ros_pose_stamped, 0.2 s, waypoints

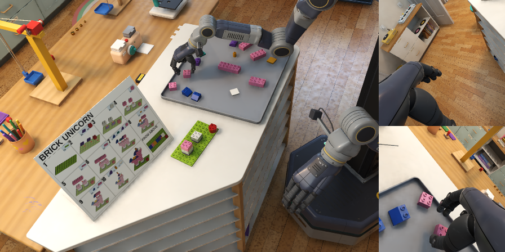R 476 -532 69, 0 0 -100, 82 -58 0, 43, tips 15 18 125, 24 76 125, 6 76 126, -10 41 66, -22 39 59. L 516 231 235, 0 0 -100, -100 0 0, 96, tips 15 12 123, 21 -106 124, 4 -106 125, -13 -107 122, -28 -104 102. Base. Camera 909 553 1139, -22 -59 -78, -86 49 -14
right_pose: {position: {x: 0.4761, y: -0.5321, z: 0.0688}, orientation: {x: -0.888, y: -0.459, z: -0.003, w: 0.002}}
right_gripper: {position: 0.0428}
right_thumb: {thumb_x: 0.0145, thumb_y: 0.0181, thumb_z: 0.1247}
right_index: {index_x: 0.0240, index_y: 0.0758, index_z: 0.1251}
right_middle: {middle_x: 0.0062, middle_y: 0.0760, middle_z: 0.1255}
right_ring: {ring_x: -0.0100, ring_y: 0.0406, ring_z: 0.0659}
right_little: {little_x: -0.0215, little_y: 0.0392, little_z: 0.0593}
left_pose: {position: {x: 0.5161, y: 0.2309, z: 0.2355}, orientation: {x: 0.707, y: -0.707, z: -0.001, w: 0.001}}
left_gripper: {position: 0.0960}
left_thumb: {thumb_x: 0.0151, thumb_y: 0.0120, thumb_z: 0.1231}
left_index: {index_x: 0.0211, index_y: -0.1057, index_z: 0.1242}
left_middle: {middle_x: 0.0040, middle_y: -0.1062, middle_z: 0.1253}
left_ring: {ring_x: -0.0125, ring_y: -0.1069, ring_z: 0.1215}
left_little: {little_x: -0.0281, little_y: -0.1044, little_z: 0.1022}
base: {forward: 0.0000, left: 0.0000, turn_left: 0.000}

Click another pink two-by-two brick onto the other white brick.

right_pose: {position: {x: 0.4615, y: -0.5587, z: 0.0649}, orientation: {x: -0.878, y: -0.479, z: -0.002, w: 0.002}}
right_gripper: {position: 0.0423}
right_thumb: {thumb_x: 0.0146, thumb_y: 0.0182, thumb_z: 0.1247}
right_index: {index_x: 0.0241, index_y: 0.0759, index_z: 0.1251}
right_middle: {middle_x: 0.0062, middle_y: 0.0759, middle_z: 0.1256}
right_ring: {ring_x: -0.0100, ring_y: 0.0406, ring_z: 0.0661}
right_little: {little_x: -0.0213, little_y: 0.0392, little_z: 0.0593}
left_pose: {position: {x: 0.5162, y: 0.2309, z: 0.2354}, orientation: {x: 0.707, y: -0.707, z: 0.000, w: 0.000}}
